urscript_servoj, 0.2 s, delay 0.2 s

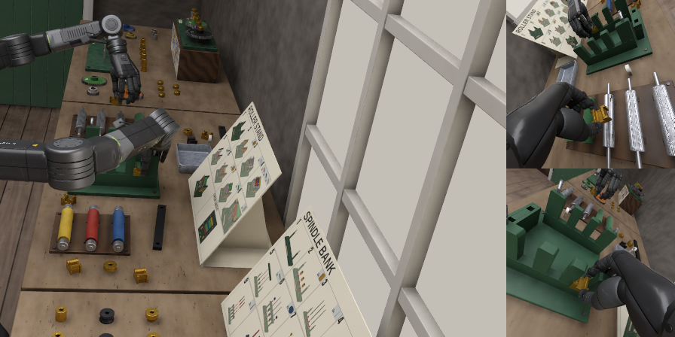R joints 114 34 -99 75 129 -57 -41, 607 -84 70, -5 10 -99, 29 95 8, 27, tips 20 34 125, 23 68 128, 4 84 125, -12 85 122, -28 87 109. L joints 104 46 -69 53 112 -92 -64, 620 335 110, 1 -1 -100, -25 97 -1, 27, tips 18 -33 126, 23 -67 127, 4 -84 125, -12 -85 122, -27 -87 109. Torso joints 144. Base. Camera 158 -1633 918, 40 80 -45, 92 -37 15
servoj([1.9849, 0.5857, -1.7362, 1.3018, 2.2481, -1.0005, -0.7126]) # right
rq_move(184) # right
set_thumb([0.020, 0.034, 0.125]) # right
set_index([0.023, 0.068, 0.128]) # right
set_middle([0.004, 0.084, 0.125]) # right
set_ring([-0.012, 0.085, 0.122]) # right
set_little([-0.028, 0.087, 0.109]) # right
servoj([1.8121, 0.8081, -1.1996, 0.9304, 1.9509, -1.6112, -1.1192]) # left
rq_move(182) # left
set_thumb([0.018, -0.033, 0.126]) # left
set_index([0.023, -0.067, 0.127]) # left
set_middle([0.004, -0.084, 0.125]) # left
set_ring([-0.012, -0.085, 0.122]) # left
set_little([-0.027, -0.087, 0.109]) # left
set_torso([0.144])
set_base([0.000, 0.000, 0.0000])

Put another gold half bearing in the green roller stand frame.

servoj([1.9823, 0.5828, -1.7375, 1.2999, 2.2471, -0.9993, -0.7134]) # right
rq_move(218) # right
set_thumb([0.021, 0.035, 0.125]) # right
set_index([0.023, 0.064, 0.127]) # right
servoj([1.8129, 0.8063, -1.1999, 0.9268, 1.9507, -1.6124, -1.1201]) # left
rq_move(221) # left
set_thumb([0.021, -0.052, 0.119]) # left
set_index([0.021, -0.049, 0.122]) # left
set_ring([-0.012, -0.084, 0.122]) # left
set_little([-0.028, -0.086, 0.109]) # left
set_base([0.000, 0.000, 0.0001])
